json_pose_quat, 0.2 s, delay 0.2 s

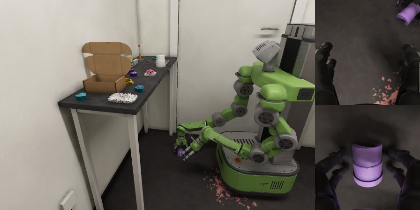R 510 -215 16, 0 0 -100, -99 -13 0, 79, tips 18 -48 147, 18 48 147, -18 47 147, -18 -47 147. L 459 34 208, 45 -20 -87, -62 -77 -15, 126, tips 18 74 147, 18 -74 147, -18 -74 147, -18 74 147. Base. Camera 550 1110 1115, 11 -90 -43, -99 -11 -3
{"right": {"position": [0.510, -0.215, 0.016], "rotation": [0.000, -0.752, 0.659, 0.001], "gripper": 0.079, "thumb": [0.018, -0.048, 0.147], "index": [0.018, 0.048, 0.147], "middle": [-0.018, 0.047, 0.147], "ring": [-0.018, -0.047, 0.147]}, "left": {"position": [0.459, 0.034, 0.208], "rotation": [0.013, 0.906, -0.339, 0.252], "gripper": 0.126, "thumb": [0.018, 0.074, 0.147], "index": [0.018, -0.074, 0.147], "middle": [-0.018, -0.074, 0.147], "ring": [-0.018, 0.074, 0.147]}, "base": [0.000, 0.000, 0.000]}

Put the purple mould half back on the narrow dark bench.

{"right": {"position": [0.509, -0.216, 0.013], "gripper": 0.060, "thumb": [0.018, -0.036, 0.147], "index": [0.018, 0.036, 0.147], "middle": [-0.018, 0.036, 0.147], "ring": [-0.018, -0.036, 0.147]}}
